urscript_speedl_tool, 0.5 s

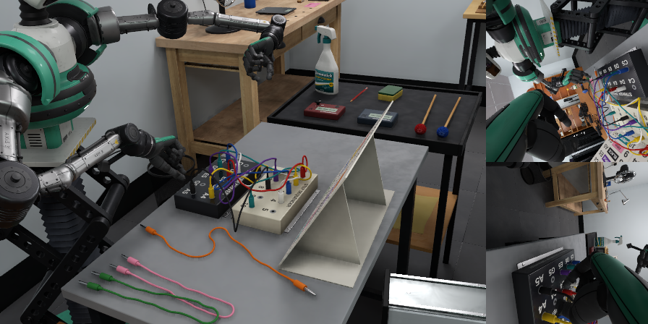R -207 639 1190, 62 79 1, -2 1 100, 9, tips 14 30 124, 15 64 126, 7 44 70, -10 40 62, -21 40 56. L 26 476 1451, 24 43 -87, 96 1 27, 8, tips 15 -30 124, 15 -63 125, 6 -43 74, -10 -40 66, -22 -39 59. Base. Camera 1550, -3 46 89, 100 7 0

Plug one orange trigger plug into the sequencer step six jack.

speedl(in_tool([-0.023, -0.091, -0.047, 0.12, 0.93, 0.29]), a=5) # right
rq_move(233) # right
set_thumb([0.002, 0.000, 0.001]) # right
set_index([0.000, 0.000, 0.000]) # right
set_middle([-0.001, -0.001, 0.005]) # right
set_ring([0.001, -0.001, 0.005]) # right
set_little([-0.001, 0.000, 0.006]) # right
speedl(in_tool([0.000, 0.000, 0.000, 0.00, 0.00, 0.00]), a=5) # left
rq_move(232) # left
set_thumb([0.000, 0.000, 0.000]) # left
set_index([0.000, 0.000, 0.000]) # left
set_middle([0.000, 0.000, 0.000]) # left
set_ring([0.000, 0.000, 0.000]) # left
set_little([0.000, 0.000, 0.000]) # left
set_base([0.000, 0.000, 0.000])
